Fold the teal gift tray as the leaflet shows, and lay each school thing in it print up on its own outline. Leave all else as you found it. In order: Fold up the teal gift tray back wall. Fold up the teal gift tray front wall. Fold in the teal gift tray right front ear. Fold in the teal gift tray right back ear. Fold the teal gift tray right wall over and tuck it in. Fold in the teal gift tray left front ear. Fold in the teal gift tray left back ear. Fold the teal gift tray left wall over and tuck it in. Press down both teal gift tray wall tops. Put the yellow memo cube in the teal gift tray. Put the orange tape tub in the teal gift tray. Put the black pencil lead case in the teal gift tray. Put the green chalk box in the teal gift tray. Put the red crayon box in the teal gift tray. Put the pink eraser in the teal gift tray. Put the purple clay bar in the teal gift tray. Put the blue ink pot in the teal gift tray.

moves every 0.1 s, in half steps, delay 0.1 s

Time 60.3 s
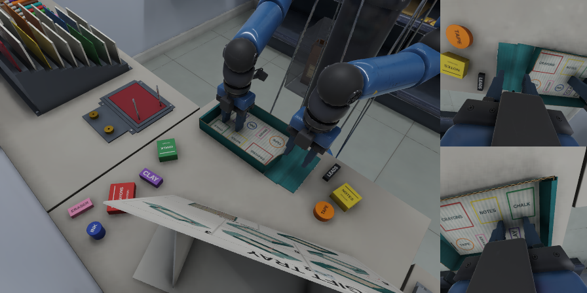C553 R514644385500600500425500566040e546577457 L554632346495600503425494566048e624577384

L521542495502500502500
L506526499
L500508500
hold
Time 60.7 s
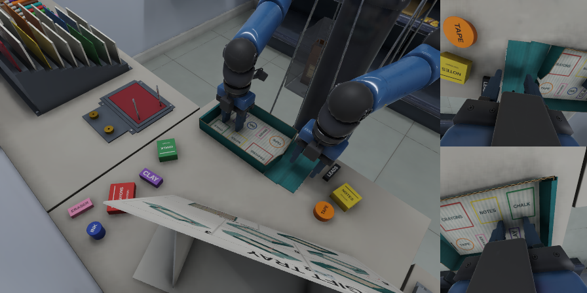C553 R514644385500600500425500566040e546577457 L558638345493600504425492566050e629577386

hold
L500518500501498496500
L502534502
L502530500500500498500
L500518500500500498500
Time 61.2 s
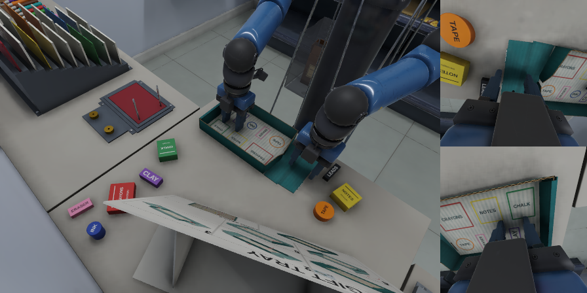C553 R514644385500600500425500566040e546577457 L558643346495600504425494566050e628577386

L496508501
L493504503
L491504505
L489502507
